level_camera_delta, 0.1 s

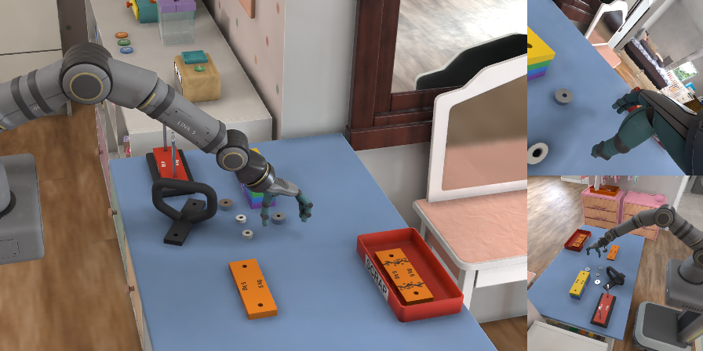R 59 1013 1498, 3 100 1, 97 -4 26, 68, tips 13 -1 104, 20 80 105, 6 80 106. Base. Camera 1081, 1 52 85, 100 -2 0

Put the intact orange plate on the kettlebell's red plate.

R472509435499500502501t500499501i500500500m500500500 B500500500
